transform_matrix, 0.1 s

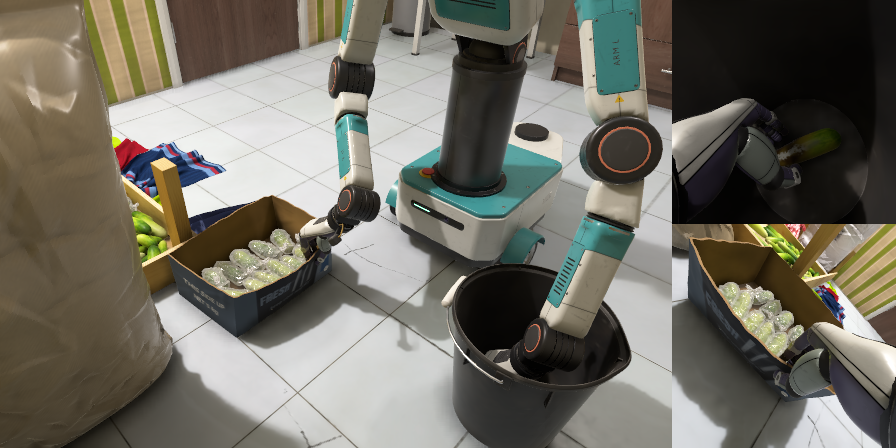R 424 -142 108, 0 0 -100, 25 -97 0, 7, tips 15 43 121, 21 63 123, 4 65 123, -12 64 120, -27 75 108. L 386 361 47, -9 27 -96, -3 96 27, 47, tips 15 -15 121, 20 -78 123, 4 -76 123, -12 -74 119, -27 -73 108. Camera 1021 514 883, -57 -56 -60, -70 71 0
right matrix: 0.969 0.247 0.001 0.424 0.247 -0.969 0.001 -0.142 0.001 0.000 -1.000 0.108; gripper: 0.007; thumb: 0.015 0.043 0.121; index: 0.021 0.063 0.123; middle: 0.004 0.065 0.123; ring: -0.012 0.064 0.120; little: -0.027 0.075 0.108
left matrix: -0.995 -0.029 -0.092 0.386 -0.053 0.962 0.267 0.361 0.080 0.271 -0.959 0.047; gripper: 0.047; thumb: 0.015 -0.015 0.121; index: 0.020 -0.078 0.123; middle: 0.004 -0.076 0.123; ring: -0.012 -0.074 0.119; little: -0.027 -0.073 0.108

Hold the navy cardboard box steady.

right matrix: 0.969 0.246 0.001 0.423 0.246 -0.969 0.002 -0.142 0.001 -0.002 -1.000 0.108; gripper: 0.000; thumb: 0.016 0.044 0.120; index: 0.021 0.061 0.122; middle: 0.004 0.063 0.122; ring: -0.012 0.064 0.119
left matrix: -0.995 -0.029 -0.091 0.386 -0.053 0.962 0.267 0.361 0.080 0.271 -0.959 0.046; thumb: 0.015 -0.016 0.122; index: 0.021 -0.079 0.123; middle: 0.004 -0.078 0.123; ring: -0.012 -0.078 0.119; little: -0.027 -0.079 0.107
